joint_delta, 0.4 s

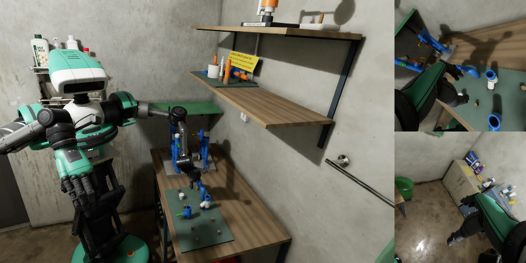R joints 92 48 -61 97 -113 94 -138, 536 -206 501, 0 0 -100, 100 0 0, 96, tips 15 -12 123, 21 106 124, 4 106 125, -13 107 122, -28 104 102. L joints 80 55 -101 94 64 -103 152, 435 365 168, 1 1 -100, 33 -94 0, 48, tips 15 -16 124, 24 -78 125, 6 -78 125, -10 -41 66, -21 -39 60. Torso joints 392. Base. Camera 1085 -368 939, -61 68 -42, 72 69 7

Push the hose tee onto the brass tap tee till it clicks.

R501500501500501502500500 L451311538280564473598499t500500500i500500500m500500500r500500500l500500500 T499 B500500500
